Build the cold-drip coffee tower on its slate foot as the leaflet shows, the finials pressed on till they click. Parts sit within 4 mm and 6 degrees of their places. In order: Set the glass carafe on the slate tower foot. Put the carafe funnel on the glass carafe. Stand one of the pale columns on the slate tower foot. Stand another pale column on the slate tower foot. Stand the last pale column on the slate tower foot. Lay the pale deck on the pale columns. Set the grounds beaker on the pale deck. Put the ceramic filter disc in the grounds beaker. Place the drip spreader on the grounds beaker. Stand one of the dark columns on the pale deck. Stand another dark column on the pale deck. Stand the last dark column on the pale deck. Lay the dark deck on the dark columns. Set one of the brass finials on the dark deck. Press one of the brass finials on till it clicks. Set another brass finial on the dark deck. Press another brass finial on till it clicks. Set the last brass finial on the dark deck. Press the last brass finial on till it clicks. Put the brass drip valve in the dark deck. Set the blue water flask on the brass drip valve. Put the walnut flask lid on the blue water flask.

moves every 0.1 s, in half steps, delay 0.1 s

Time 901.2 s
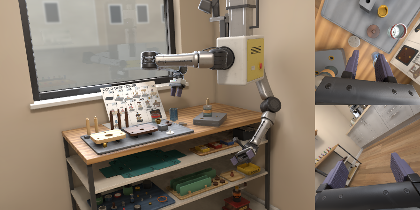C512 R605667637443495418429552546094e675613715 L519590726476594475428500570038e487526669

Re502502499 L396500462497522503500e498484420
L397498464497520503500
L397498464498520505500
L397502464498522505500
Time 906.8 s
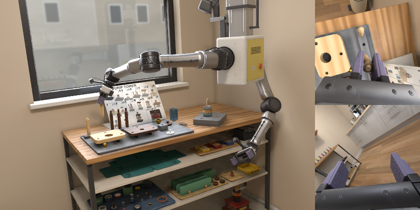C512 R605667637443495418429552546094e675613715 L410584688450586495489500599019e490526636

L602470519499468498500
L604480518499466498500
L606488519499466498500
L608494519499466498500
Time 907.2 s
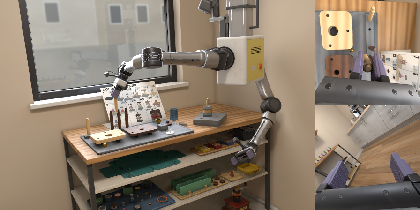C512 R605667637443495418429552546094e675613715 L432577692452586483466500594019e492521630

L609500520499466498500e498490510
L609504520499466498500e496490515
L609506520499466498500e493492520
L609510520499466498500
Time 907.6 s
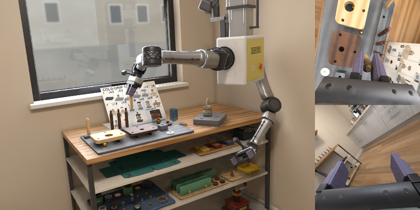C512 R605667637443495418429552546094e675613715 L459577696459586470441500581019e492519632

L609512520499466498500
L609514520499466498500
L611514520499466498500
L611514520499466498500e488504553
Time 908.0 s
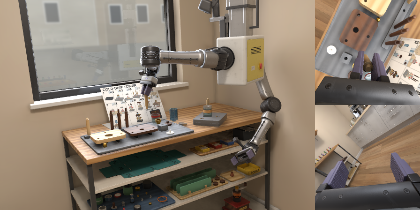C512 R605667637443495418429552546094e675613715 L479579700466586462425500566019e490519637

L612514521499466498500e488498558
L610514522501466497500e492484567
L610516522501466497500e493486569
L609514520499466498500e494500572
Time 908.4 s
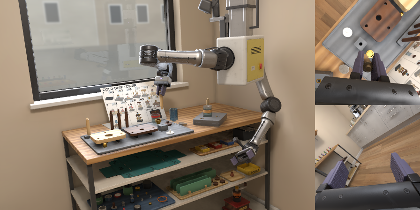C512 R605667637443495418429552546094e675613715 L502582704477587456411499546019e488518649

L612514521499466498500e496510576
L612514521499466498500
L612514523499466498500
L612516523499466498500
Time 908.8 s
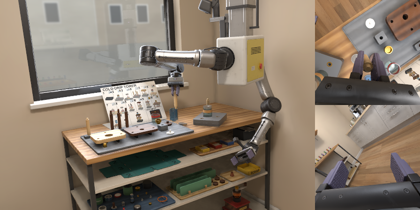C512 R605667637443495418429552546094e675613715 L526585709488586451403499523019e487519665

L612518521501466497500
L610522522501466497500
L607530521499468498500
L603538521499470498500
